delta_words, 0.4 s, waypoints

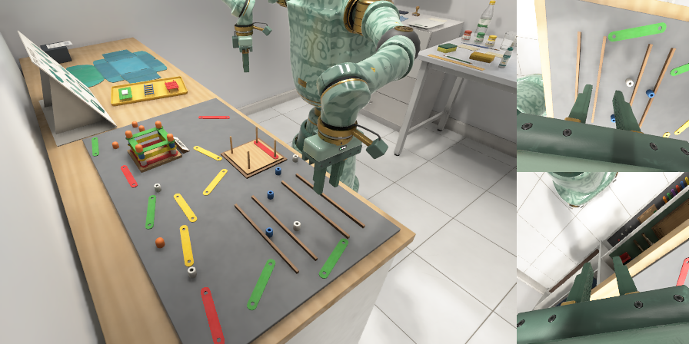R -57 434 1182, 0 100 0, 11 0 -99, 32. L 133 431 490, -2 100 1, -86 -1 -52, 33. Base. Camera 550, -1 63 78, 100 2 0

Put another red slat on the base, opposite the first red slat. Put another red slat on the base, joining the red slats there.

R right 0 close 1 L tipaway 0 B530532485
